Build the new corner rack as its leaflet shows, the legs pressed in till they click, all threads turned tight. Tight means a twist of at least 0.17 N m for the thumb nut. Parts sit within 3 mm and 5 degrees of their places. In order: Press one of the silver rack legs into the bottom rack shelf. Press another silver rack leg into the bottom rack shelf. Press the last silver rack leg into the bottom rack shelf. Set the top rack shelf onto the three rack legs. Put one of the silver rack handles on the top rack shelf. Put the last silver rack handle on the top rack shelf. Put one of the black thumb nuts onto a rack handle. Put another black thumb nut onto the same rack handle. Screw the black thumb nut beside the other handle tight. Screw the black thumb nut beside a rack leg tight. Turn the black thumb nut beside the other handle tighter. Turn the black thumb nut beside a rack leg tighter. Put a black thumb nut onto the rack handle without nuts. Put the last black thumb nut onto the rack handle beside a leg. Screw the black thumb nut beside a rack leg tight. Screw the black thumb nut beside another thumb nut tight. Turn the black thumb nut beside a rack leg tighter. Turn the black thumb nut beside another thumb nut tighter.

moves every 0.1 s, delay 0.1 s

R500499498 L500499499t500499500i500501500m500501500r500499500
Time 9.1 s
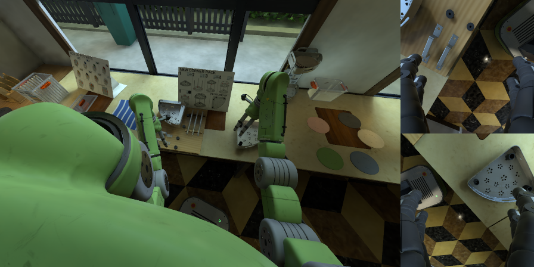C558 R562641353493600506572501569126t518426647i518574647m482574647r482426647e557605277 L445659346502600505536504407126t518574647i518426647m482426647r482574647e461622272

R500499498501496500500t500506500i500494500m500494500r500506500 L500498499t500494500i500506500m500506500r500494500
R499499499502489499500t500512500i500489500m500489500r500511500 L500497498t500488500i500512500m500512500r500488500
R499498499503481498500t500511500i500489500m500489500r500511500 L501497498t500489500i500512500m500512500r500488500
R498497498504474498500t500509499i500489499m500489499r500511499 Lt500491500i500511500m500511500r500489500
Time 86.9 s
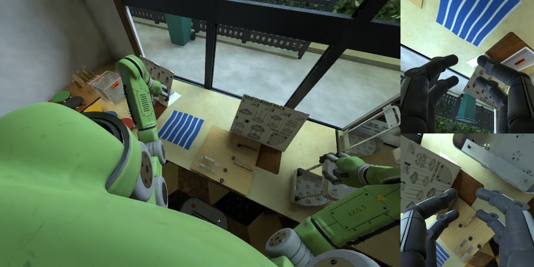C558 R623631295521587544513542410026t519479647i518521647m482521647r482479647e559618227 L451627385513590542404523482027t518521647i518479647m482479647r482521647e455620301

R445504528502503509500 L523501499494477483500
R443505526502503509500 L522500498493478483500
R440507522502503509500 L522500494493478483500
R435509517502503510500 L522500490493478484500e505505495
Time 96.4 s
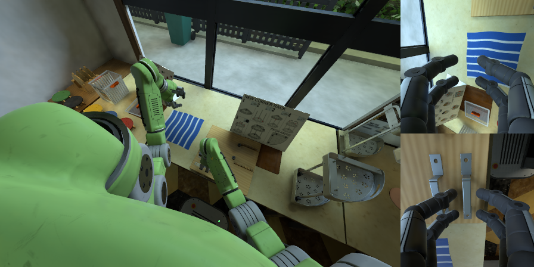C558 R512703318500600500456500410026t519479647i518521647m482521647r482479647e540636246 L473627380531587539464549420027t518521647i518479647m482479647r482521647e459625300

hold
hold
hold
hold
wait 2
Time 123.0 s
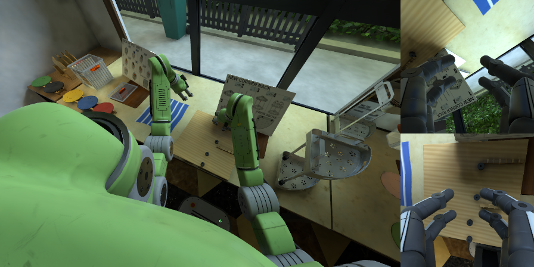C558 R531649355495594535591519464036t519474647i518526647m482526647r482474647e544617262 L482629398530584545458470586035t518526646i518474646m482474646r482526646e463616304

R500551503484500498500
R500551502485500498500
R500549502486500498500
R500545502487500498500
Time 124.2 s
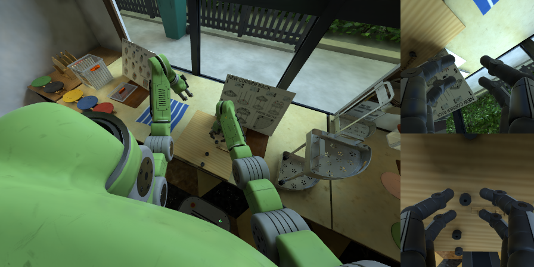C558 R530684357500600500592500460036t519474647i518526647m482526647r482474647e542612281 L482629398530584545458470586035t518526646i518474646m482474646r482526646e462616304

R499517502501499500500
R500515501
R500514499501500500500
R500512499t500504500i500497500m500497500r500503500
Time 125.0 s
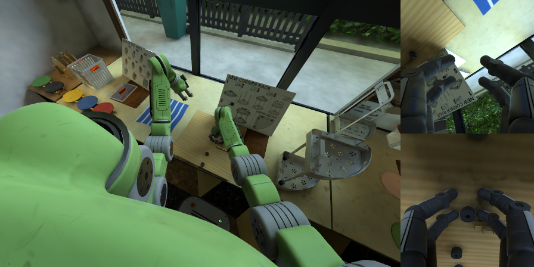C558 R530694358500600501592500461025t519480647i518521647m482521647r482479647e541614283 L482629398530584545458470586035t518526646i518474646m482474646r482526646e463616304

R500500498500501500500t500511496i500485495m500485495r500515495
Rt500501500i500498500m500498500r500502500
Rm500498501
hold
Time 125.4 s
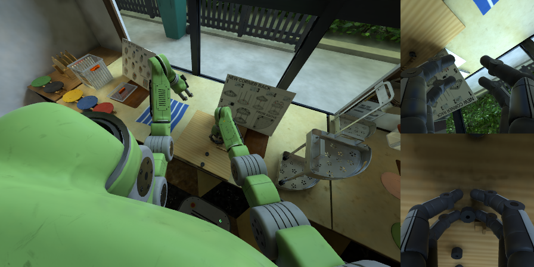C558 R530694358500600501592500461014t519485646i518515646m482519647r482482647e541614283 L482629398530584545458470586035t518526646i518474646m482474646r482526646e463616304

R501498498
R501489498
R501478499
R503470499501503501500m500497499r500503499
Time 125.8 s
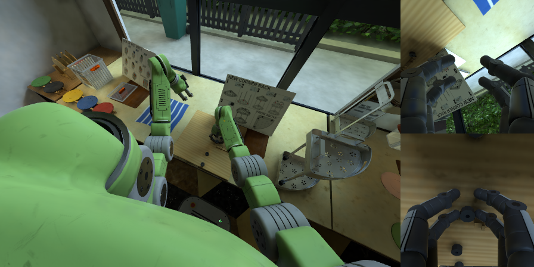C558 R530689358500600501592500461018t519483647i518517647m482519647r482481647e541613282 L482629398530584544458470586035t518526646i518474646m482474646r482526646e463616304

R507467497502507502500
R514462496504514505500
R520457496505521507500r500503499
R523454495506524509500m500497499
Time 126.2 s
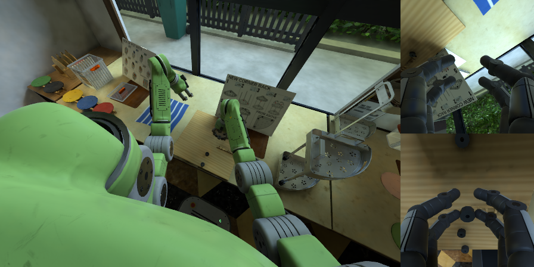C558 R535673357494600508582509443018t519483647i518517647m482519647r482481647e546615275 L482629398530584544458470586035t518526646i518474646m482474646r482526646e463616304

R524454495506525509500m500497498r500504499
R526456495506525509500
R528458495506525510500m500496498 L501500498
R531462494505525511500 L510502495498500501500
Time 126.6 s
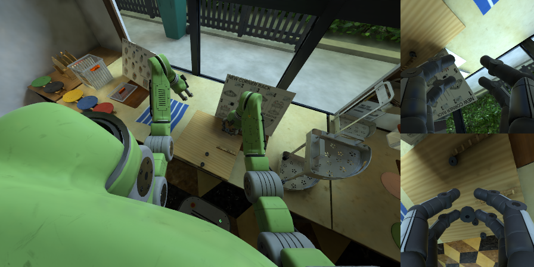C558 R546654356485597522554526420018t519483647i518517647m482519646r482481647e552616268 L482629398530584545458470586035t518526646i518474646m482474646r482526646e462616304

R534466494505524512500 L521506491497500503500
R538470494504524512500m500496499r500504499 L533509488495500504500
R541473493504523513500 L541512485493500505500
R544478493504523514500r500505498 L546513483492500505500
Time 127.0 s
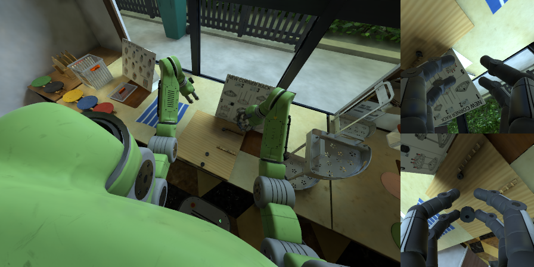C558 R561641354478591535516539409018t519483647i518517647m482518646r482481647e560617264 L494634393526589538460474588035t518526646i518474646m482474646r482526646e468616303

R546481492503523515500 L546516483492500505500
R548484492503522516500 L544519483492500505500
R547486492503521516500m500495499 L540521485492500505500
R540488493503518513500e521507497 L533522487493500505500e511498504
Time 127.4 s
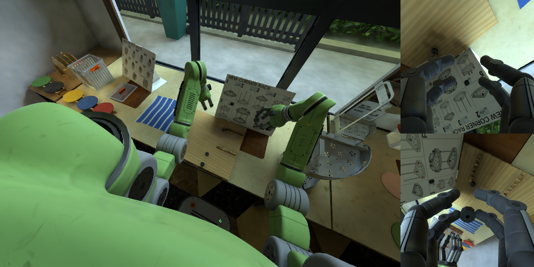C558 R581633351471583548476542413018t519483647i518517647m482519647r482482646e569618260 L513642386518595527461482590035t518526646i518474646m482474646r482526646e477615304

R533491495502514510500 L526521490495500504500
R528492495502512509500 L522522491495500503500
R522493496502510507500m500494499r500505499 L520525492494500503500
R517495497501508506500 L520530492494500504500
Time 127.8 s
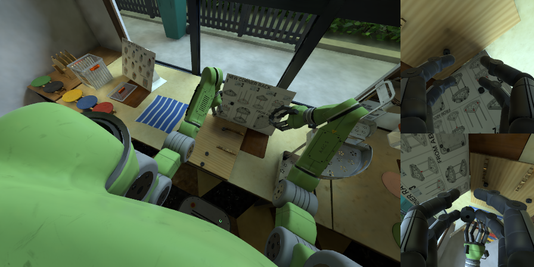C558 R594629350470577556454540421018t519483647i518517647m482519647r482482646e577624262 L523652383512598518462488592035t518526646i518474646m482474646r482526646e482614305

R512496497501506504500 L520534492494500504500
L520540492493500505500
L519543492492500505500
R498499499m500494498 L518541493493500504500
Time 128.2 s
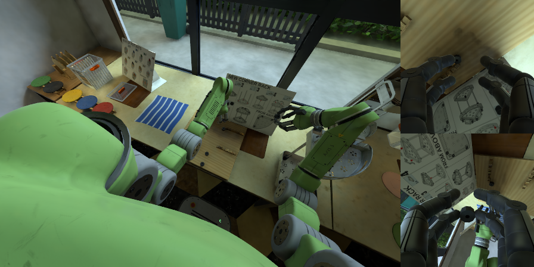C558 R597628349470576559449539424018t519483647i518517647m482518647r482482647e580627262 L532669379504600507463495593035t518526646i518474646m482474646r482526646e489615309

L515535494495500503500
Rr500506498 L511527495496500502500
L506517497498500501500
L502506498499500500500
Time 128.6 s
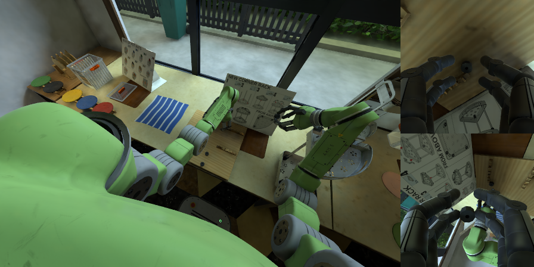C558 R597628349470576558449539423018t519483647i518517647m482518647r482482647e579627262 L537681377500600500463500593035t518526646i518474646m482474646r482526646e494615313

Rm500494498
hold
Rr500507498
hold
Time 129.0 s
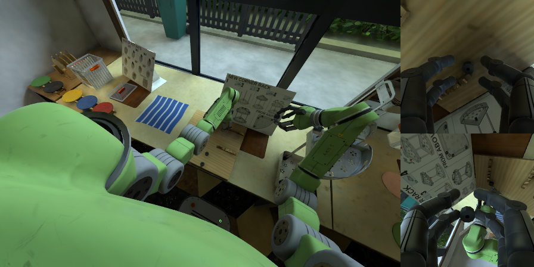C558 R597628349470576558449539423018t519483647i518517647m482518647r482482647e580627262 L537682377500600500463500593035t518526646i518474646m482474646r482526646e494615313

hold
R499500500 L498500500
Rm500494497 L498500501
hold
R499499500 L499499499
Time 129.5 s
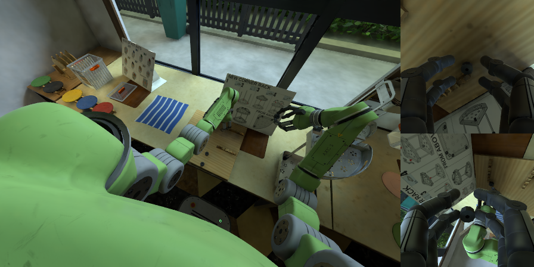C558 R596628350470576558449539423018t519483647i518517647m482518646r482482647e580627262 L537682378500600500463500593035t518526646i518474646m482474646r482526646e494615313

hold
R499499499
L499500499
Rr500508498 L499507499
Rm500494499 L500514499
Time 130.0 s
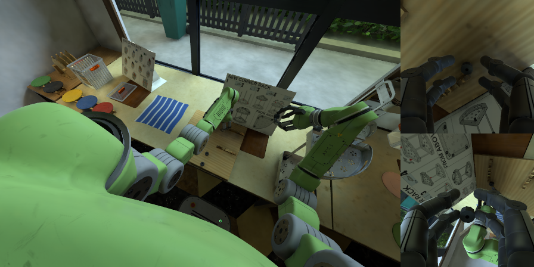C558 R596628350470576558449539423018t519483647i518517647m482518646r482482647e580627263 L537682377500600500463500593035t518526646i518474646m482474646r482526646e494615313

L500516499
L499515499
Rm500493498 L499514499
Rm500492498 L499512499t500498500i500503500m500502500r500498500
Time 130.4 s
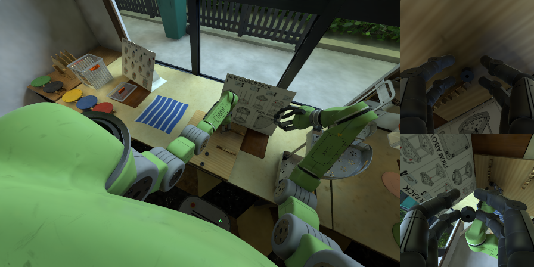C558 R596628350470576558449539423018t519483647i518517647m482519647r482483647e580627263 L537690377500600499463500593035t518526646i518474646m482474646r482526646e494616314

L499508499t500495500i500505500m500505500r500496500
L499503499501499500500
Rr500506497 L500500499t500495500i500505500m500505500r500496500
L499500499500501500500t500496500i500504500m500505500r500496500
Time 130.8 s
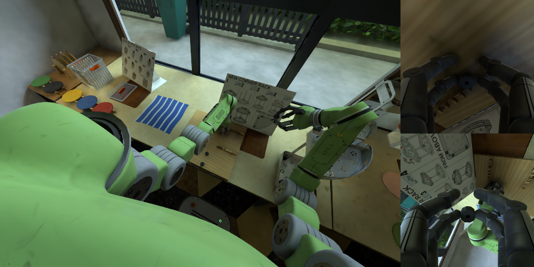C558 R596628350470576558449539423018t519483647i518517647m482519647r482482647e580627263 L537693377500600500462500593027t518521646i518478646m482478646r482523646e495617314

Rm500492497 L499499499r500496500
Lt500499500i500501500m500501500r500500501
Rm500492497 Lt500495498i500508497m500507497r500493498
Rr500507498 Lt500490497i500515495m500514495r500486495
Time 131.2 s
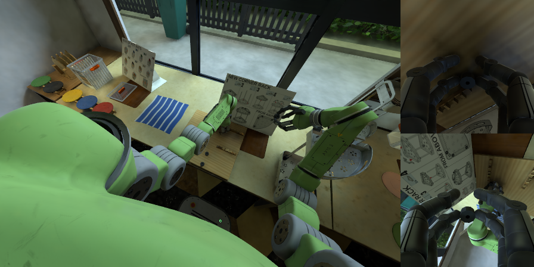C558 R596628350470576558449539423018t519483647i518517647m482518646r482482646e580627263 L537693377500600500463500593020t518518646i518482646m482481647r482521647e495617314

Lt500488495i500517493m500517493r500482493
Lt500493497i500511496m500515494r500485494
Lt500508503i500489504m500499501r500499501
R494500502r500508498 L499491499m500498501
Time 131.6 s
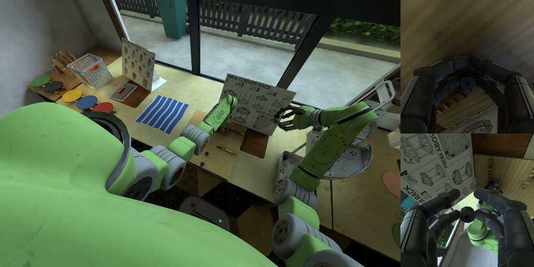C558 R596628350470576558449539423018t519483647i518517647m482518646r482482646e580627263 L537693377500600500463500593000t518508643i518495641m482483645r482518646e495617314

R486500506 L499480499m500498501
R477500510 L497471500501501500500m500500501
R470500513r500508498 L494466500502503502500r500497500
R468500514 L488461501504507504500
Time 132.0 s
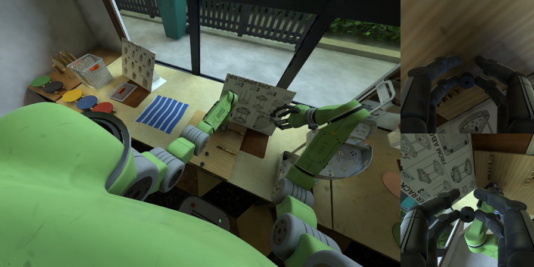C558 R589628353470576558449539423018t519483647i518517647m482518646r482482647e575628264 L536684378499600501464499593018t518517646i518483646m482480647r482519647e493616312

R469500514m500493498 L483456503506510507500m500502500
R474500511 L480452504507512508500
R480500508 L480450504507513509500m500503499r500498499
R488500504 L478452504507513509500
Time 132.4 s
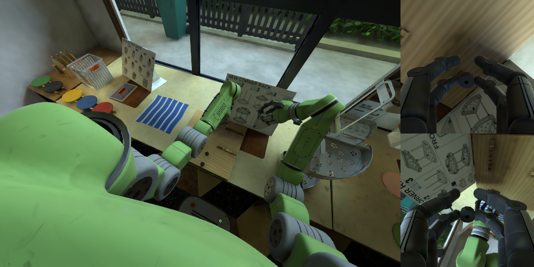C558 R578629359471576558449539423018t519483647i518517647m482518647r482482647e571628267 L529664379492599512480487597019t518517646i518483646m482480648r482518647e491611308

Rr500509498 L476454505507513510500m500504498
L472458506506513510500
R500499499 L469461507506512510500
Rm500492498e501500501 L466465508506512511500e490485493
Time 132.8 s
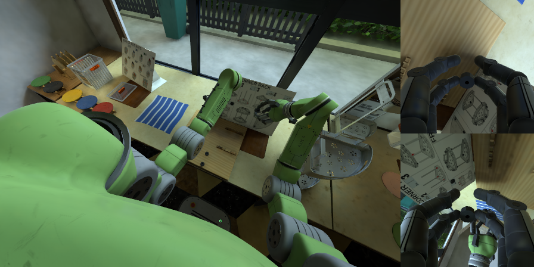C558 R576629360470576558449539423018t519483647i518517647m482518647r482482647e570628267 L518645383483595524501475597019t518517646i518483646m482481647r482519647e487606304

L463468509506512512500m500503499r500497499
Rr500508497 L459473510506512512500
L456476510506512512500m500504499r500496498
L453480511505511512500e485505494
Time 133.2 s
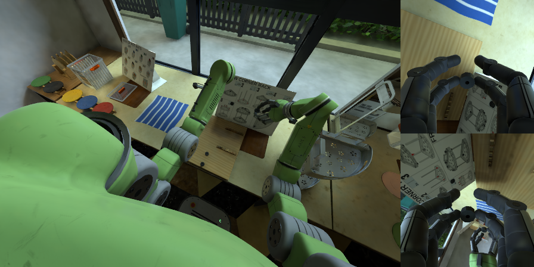C558 R576629360470576558449539423018t519483647i518517647m482518647r482482647e570628267 L502632387474589537523468592019t518517646i518483646m482482647r482519647e481603300

Re501501503 L451482512505511512500e485510495
Rm500491497e501499502 L452484511505511512500e486514496
Re500497501 L455485510505510511500r500496499e487513495
L463488508504508510500
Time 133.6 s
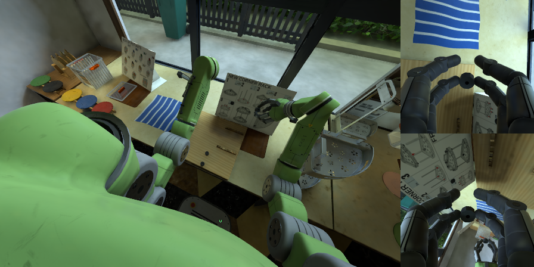C558 R576628360470576558449539423018t519483647i518517647m482518647r482483647e570627267 L481624393467581549543467584019t518517646i518483646m482482647r482518646e475607297

L473490506504506507500
L485494503503503504500
Rr500507497 L494498500501501502500
L499499499m500505498r500495499
